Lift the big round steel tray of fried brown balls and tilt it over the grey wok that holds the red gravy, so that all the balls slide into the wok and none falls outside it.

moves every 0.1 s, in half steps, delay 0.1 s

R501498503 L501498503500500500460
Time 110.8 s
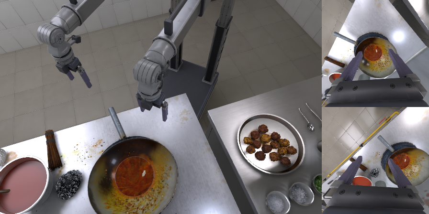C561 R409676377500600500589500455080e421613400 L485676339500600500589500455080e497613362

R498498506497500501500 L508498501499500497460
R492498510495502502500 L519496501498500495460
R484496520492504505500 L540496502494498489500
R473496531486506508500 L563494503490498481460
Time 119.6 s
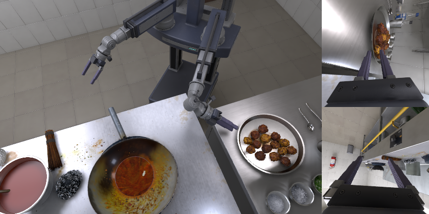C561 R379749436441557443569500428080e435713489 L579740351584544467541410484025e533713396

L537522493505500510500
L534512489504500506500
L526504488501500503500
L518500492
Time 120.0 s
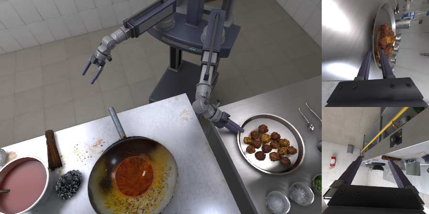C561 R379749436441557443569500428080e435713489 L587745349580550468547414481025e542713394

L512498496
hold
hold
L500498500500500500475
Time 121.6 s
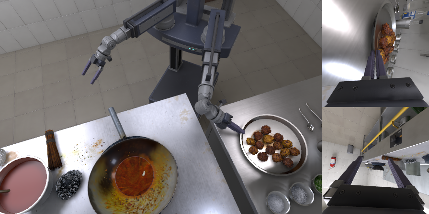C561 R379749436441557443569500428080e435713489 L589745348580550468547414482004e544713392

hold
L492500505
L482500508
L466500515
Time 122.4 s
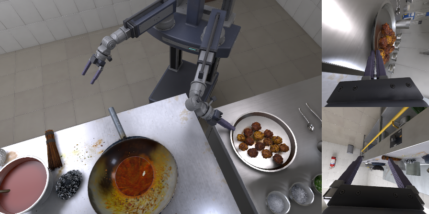C561 R379749436440557444569500428080e435713489 L576745353580550468547413482004e535713396

L407500537
L407500537
L414500536
L427500530
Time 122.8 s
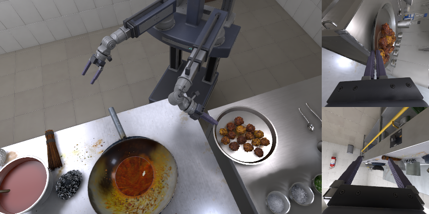C561 R379749436440557444569500428080e435713489 L556744361581550468547413482004e519713403

L441502525
L462502515502500501500
L475502510502500501518
hold
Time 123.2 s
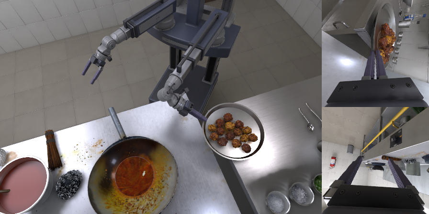C561 R379749436441557444569500428080e435713489 L545744365581550468547413482004e508713407

hold
L500500500
hold
hold
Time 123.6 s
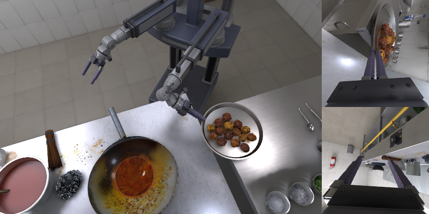C561 R379749436441557444569500428080e435713489 L544744366581550468547413482004e507713407

hold
hold
hold
hold
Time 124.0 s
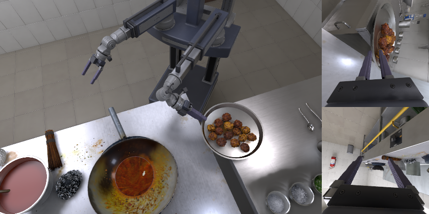C561 R379749436441557444569500428080e435713489 L544745366581550468547414482020e507713407

L499498502500500500524
L492494505499500497500
L479486509498500495500
L463470514494500487500
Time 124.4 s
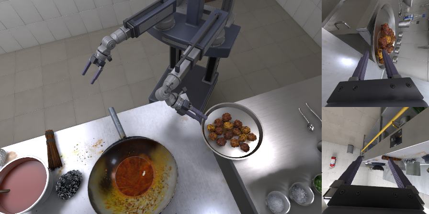C561 R379749436441557444569500428080e435713489 L542744366581549468546413482045e506713407

L452454518491500479500
L465444514490500475500
L485442507490500475500
L497454501493500480500
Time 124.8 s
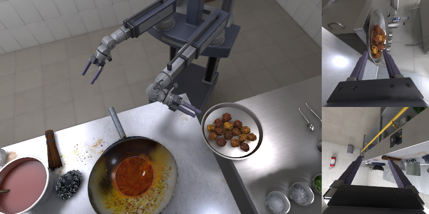C561 R379749436441557443569500428080e435713489 L535735369587534465532406487046e496713411

L502470501494500487500
L502484501
L500492500499500497500
hold
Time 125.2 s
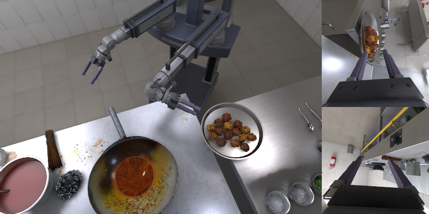C561 R379749436441557443569500428080e435713489 L534729370590526464524403491046e494713411

hold
hold
hold
R502504501 L502504501
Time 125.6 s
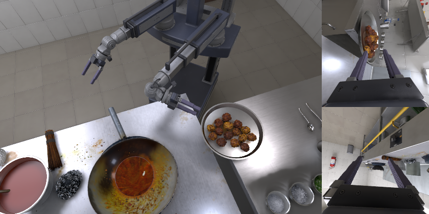C561 R379749436441557444569500428080e435713489 L534729370590526464524403491046e494713411

R502516501e500518500 L502516501e500518500
R500532500e500534500 L500534500e500534500
R500546500e499544497 L500548500e501544498
R500552500e497546497 L500552500e501546498
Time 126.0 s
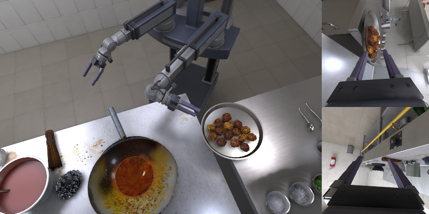C561 R379754436441557444569500428080e435717489 L534734370590526464524403491046e494717411

R500550500e499546497 L502550501e501546498
R500542500e502546501 L500542500e500546500
R502526501e502532501 L500526500e498532499
hold
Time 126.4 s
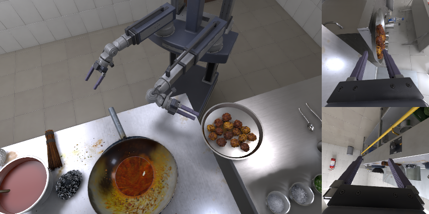C561 R379764436441557444569500428080e435727489 L534744370590526464524403491046e494727411

hold
R500496500
hold
hold
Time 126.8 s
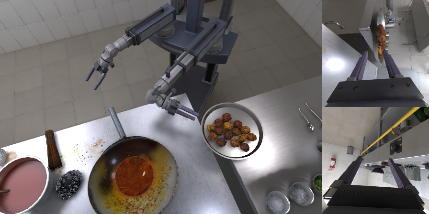C561 R379764436441557443569500428080e435728489 L534744370590526464524403491046e494728411

L507500498502500501500
L515504495
L525508490502500505500
L535510486502500505500
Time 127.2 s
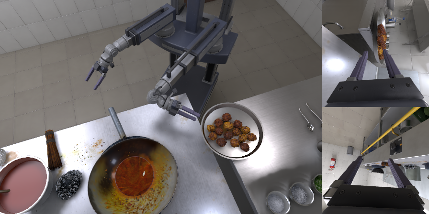C561 R379764436441557443569500428080e435728489 L536745369590527465525404490046e495728411

L542512484502500507500
L545514483502500507500
L545514483503500508500
L543516482503500508500
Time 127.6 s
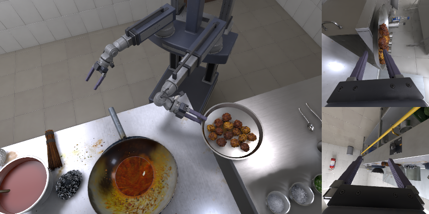C561 R379764436441557443569500428080e435728489 L545748365588531465529405488046e503728408

L541514483503500508500
L538512485502500507500
L530508490502500505500
L519506494
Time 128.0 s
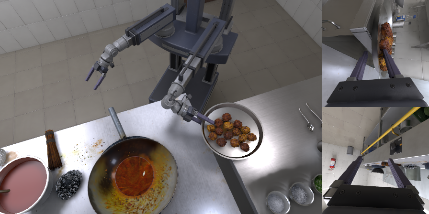C561 R379764436441557443569500428080e435728489 L553751362587536466533407487046e511728405

L508502497
hold
hold
L500498500500500500460
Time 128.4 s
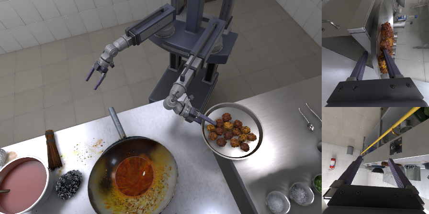C561 R379764436441557443569500428080e435728489 L555752361586537466535407486046e513728404

L500498500500500500460
L500498500500500500460
hold
L502500501500500500460
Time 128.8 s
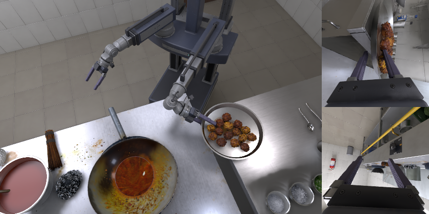C561 R379764436441557443569500428080e435728489 L555752361586537466534407486045e513728404

L502500501499500502465
hold
hold
hold
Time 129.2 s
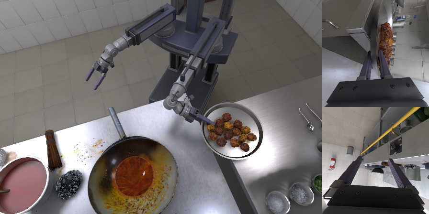C561 R379764436441557443569500428080e435728489 L555751361587536466534407487018e513728404

hold
hold
hold
hold
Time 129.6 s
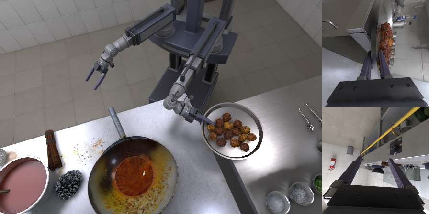C561 R379764436441557443569500428080e435728489 L555751361587536466534407487017e513728404

L499504502
R500488500e500488500 L499494502e500488500
R500470500e500472500 L499478502e500472500
R502456501e500460500 L500460500e500460500
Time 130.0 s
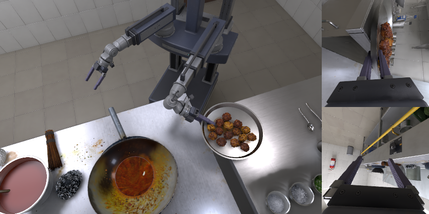C561 R379763436441557444569500428080e435728489 L555750361586537466535407486017e513728405

R502454501e500456500 L500450500e498456499
R499462502e500462500 L500450500e497462501
R499476502e500478500 L499462502497500492500e497478503
hold
